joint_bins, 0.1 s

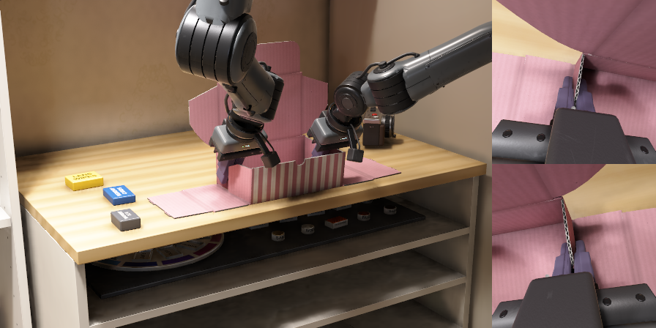R joints -1 14 -52 79 29 -41 31, 417 -95 29, 60 -1 -80, -2 -100 0, 7. L joints 1 17 -48 81 19 -46 35, 436 113 34, 55 0 -84, 0 -100 0, 7. Torso joints 644. Base. Camera -919 840 527, 83 -47 -29, -50 -87 -1

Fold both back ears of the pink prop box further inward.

128 128 128 128 128 128 128 0 128 128 129 128 127 128 129 75 128 128 128 128
